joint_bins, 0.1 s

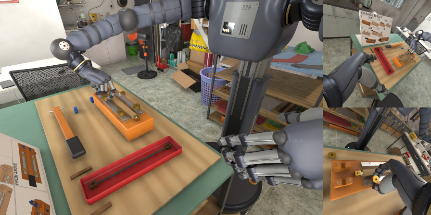R joints 80 33 -93 48 120 -100 -126, 561 -273 101, 0 0 -100, -77 64 0, 19, tips 15 29 124, 24 62 125, 6 63 125, -10 43 56, -22 42 51. L joints 34 50 -7 87 102 -89 20, 517 297 255, -36 -74 -57, -93 31 18, 96, tips 15 12 123, 21 -106 124, 4 -106 125, -13 -107 122, -28 -104 102. Torso joints 728. Base. Camera 766 371 441, -51 -67 -54, -78 63 -3

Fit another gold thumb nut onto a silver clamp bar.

127 128 128 127 128 128 127 10 128 128 128 128 128 128 128 128 128 128 128 128 128 128 128 128 128 128 128 128 128 128 255 128 128 128 128 128 128 128 128 128 128 128 128 128 128 128 128 128 128 128
